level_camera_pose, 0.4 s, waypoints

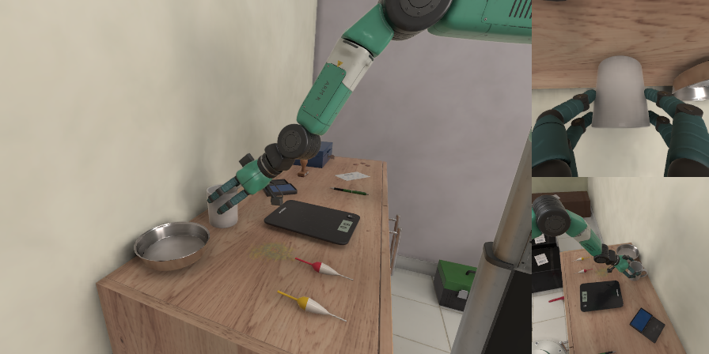R -102 265 620, -69 65 31, -41 0 -91, 63, tips 18 -40 147, 18 40 146, -18 44 147, -18 -45 147. Camera 337, 0 31 95, 100 -1 0
R475566405431565531459500409063t500500500i500500500m500500500r500500500

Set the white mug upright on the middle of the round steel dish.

R474562405431565531459500409048t500517497i500476496m500475496r500525497
